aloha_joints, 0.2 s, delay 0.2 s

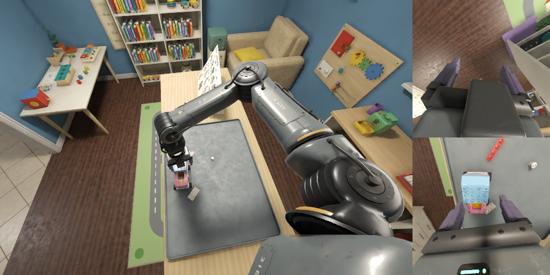R joints 87 41 -107 104 -72 -6 7, 454 -215 157, 0 0 -100, -58 -82 0, 79. L joints -12 109 -51 105 -25 5 101, 207 611 97, 0 0 -100, 0 -100 0, 94. Torso joints 563. Base. Head -55 58. Camera 200 -57 832, 31 -44 -84, -82 -58 0
[-0.211, 1.901, -0.886, 1.833, -0.439, 0.087, 1.759, 1.00, 1.527, 0.718, -1.875, 1.807, -1.250, -0.109, 0.122, 0.84, 0.563, 0.000, 0.000, 0.000, -0.958, 1.007]

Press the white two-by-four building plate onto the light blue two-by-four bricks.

[-0.210, 1.902, -0.886, 1.834, -0.439, 0.087, 1.759, 1.00, 1.449, 0.665, -1.963, 2.010, -1.179, -0.283, -0.180, 0.84, 0.563, 0.000, 0.000, 0.000, -0.958, 1.007]
